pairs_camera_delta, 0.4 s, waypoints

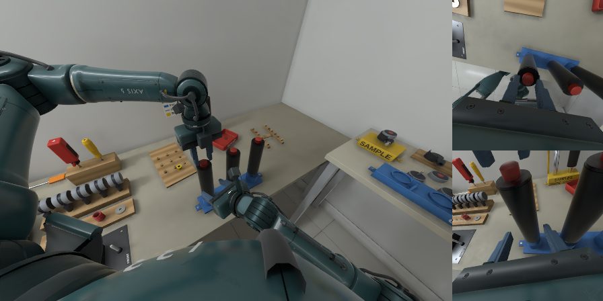R -42 128 510, -58 -7 81, 74 -46 49, 64. L -70 24 456, 0 73 68, 86 -35 38, 33. Base. Head 15 43. Camera 599, 0 -73 -69

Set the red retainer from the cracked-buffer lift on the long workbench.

R: position x=-28 y=-22 z=+24 | L: position x=+0 y=+15 z=+14 rotation rx=+0.1 ry=+0.1 rz=-0.1 | base forward=+0 left=+0 turn_left=+0.0 | head pan=-0.2 tilt=+0.0
